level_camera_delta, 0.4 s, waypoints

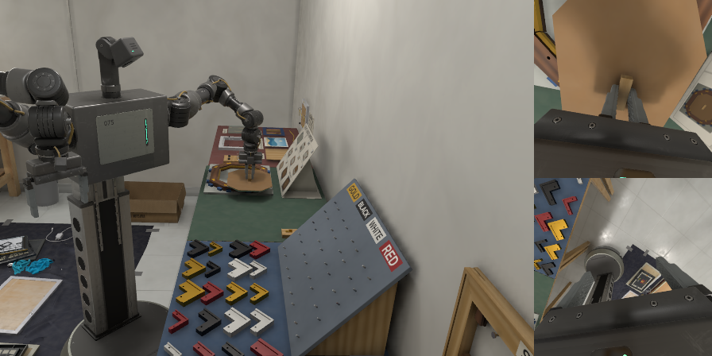R -485 471 953, 0 100 0, -67 0 -74, 110. L -49 767 1948, -1 100 0, 100 1 5, 18. Base. Camera 1643, 2 37 93, 100 -5 0

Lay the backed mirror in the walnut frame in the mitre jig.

R499500499 L456500608501500499483 B500500500
